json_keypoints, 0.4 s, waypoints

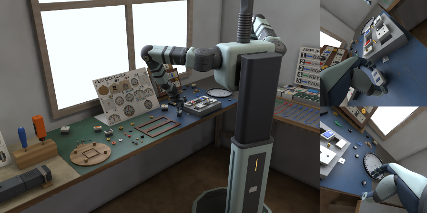R 438 -197 114, 0 0 -100, 100 1 0, 54, tips 13 6 104, 20 72 105, 6 73 105, -8 34 55. L 381 212 33, 0 0 -100, -74 67 0, 57, tips 13 -4 105, 20 -73 105, 5 -74 105, -8 -33 55. Base. Camera -1175 841 800, 87 -28 -40, -31 -95 -2
{"right": {"points": [438.6, -197.4, 234.5, 401.5, -197.1, 114.5, 475.3, -196.7, 114.4], "thumb": [12.8, 5.9, 104.0], "index": [20.2, 72.0, 105.2], "middle": [5.7, 72.7, 104.9], "ring": [-8.2, 33.7, 55.3]}, "left": {"points": [380.8, 211.7, 153.3, 352.0, 237.3, 33.3, 409.1, 185.8, 33.3], "thumb": [12.8, -4.4, 104.6], "index": [19.8, -73.5, 105.4], "middle": [5.2, -74.4, 105.4], "ring": [-8.2, -33.5, 55.5]}, "base": [0.0, 0.0, 0.000]}

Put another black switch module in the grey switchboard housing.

{"right": {"points": [438.5, -197.6, 234.5, 401.5, -197.1, 114.5, 475.3, -196.7, 114.4], "thumb": [13.0, 6.0, 104.0], "index": [20.1, 72.6, 105.1], "middle": [5.7, 72.5, 104.9], "ring": [-8.3, 33.7, 55.4]}, "left": {"points": [380.7, 211.7, 153.3, 360.7, 229.3, 33.3, 400.1, 193.8, 33.3], "thumb": [13.8, -23.9, 102.7], "index": [19.8, -61.4, 104.5], "middle": [5.2, -62.6, 103.5], "ring": [-8.2, -34.5, 53.5]}, "base": [0.0, -0.1, 0.000]}
